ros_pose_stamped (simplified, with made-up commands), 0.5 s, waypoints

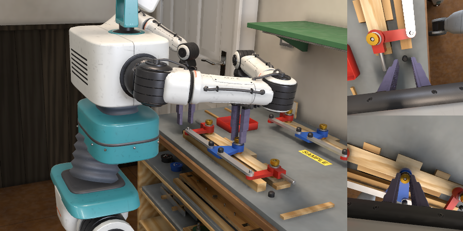R 440 -47 87, 0 0 -100, 21 -98 0, 25. L 379 215 70, 0 0 -100, -100 -1 0, 34. Base. Camera -373 -1205 623, 42 85 -32, 90 -43 3
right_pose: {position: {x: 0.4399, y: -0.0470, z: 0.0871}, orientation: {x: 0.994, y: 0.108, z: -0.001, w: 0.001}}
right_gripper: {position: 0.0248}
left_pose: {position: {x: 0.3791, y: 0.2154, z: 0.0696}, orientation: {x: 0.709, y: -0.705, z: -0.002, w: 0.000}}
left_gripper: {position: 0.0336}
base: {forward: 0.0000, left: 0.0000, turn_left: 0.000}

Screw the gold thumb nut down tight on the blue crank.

right_pose: {position: {x: 0.4402, y: -0.0464, z: 0.0879}, orientation: {x: 0.995, y: 0.097, z: -0.001, w: 0.001}}
right_gripper: {position: 0.0397}
left_pose: {position: {x: 0.3785, y: 0.2150, z: 0.0695}, orientation: {x: 0.709, y: -0.705, z: 0.003, w: 0.000}}
